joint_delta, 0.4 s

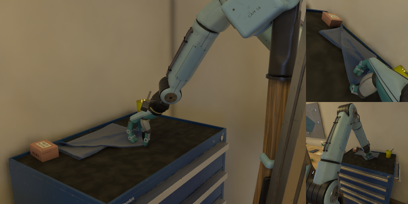R joints -51 38 -7 108 -43 -8 44, 659 423 16, 3 3 -100, 68 73 4, 33, tips 15 22 124, 23 71 125, 6 70 125, -10 41 66, -22 39 59. Torso joints 698. Camera -412 508 449, 96 -12 -26, -13 -99 -1

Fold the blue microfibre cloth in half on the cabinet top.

R506508507488497505501488t500504500i500492500m500492500r500500500l501500499
